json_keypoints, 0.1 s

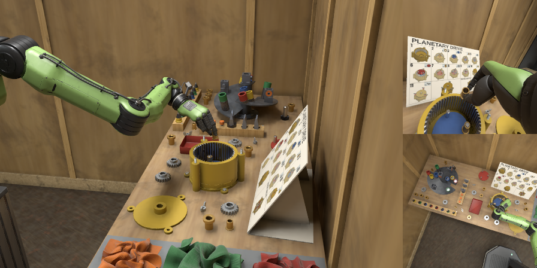R 322 -665 199, 1 -49 -87, -71 -62 34, 5, tips 16 32 124, 16 59 126, 7 46 63, -10 43 56. Base. Camera -883 -831 782, 89 15 -44, 16 -99 -2
{"arm": {"points": [321.2, -606.4, 303.8, 331.0, -657.5, 194.9, 313.1, -673.0, 203.5], "thumb": [15.6, 32.3, 124.4], "index": [16.0, 59.5, 126.0], "middle": [6.7, 45.5, 63.2], "ring": [-9.9, 43.0, 55.7]}, "base": [0.0, 0.0, 0.000]}

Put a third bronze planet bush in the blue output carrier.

{"arm": {"points": [320.8, -606.6, 303.8, 328.8, -659.3, 195.8, 314.6, -671.6, 202.6], "thumb": [17.0, 43.4, 121.4], "index": [17.5, 48.7, 122.7], "middle": [6.6, 44.7, 63.7], "ring": [-9.9, 43.0, 55.6]}, "base": [-18.0, -0.2, 0.027]}
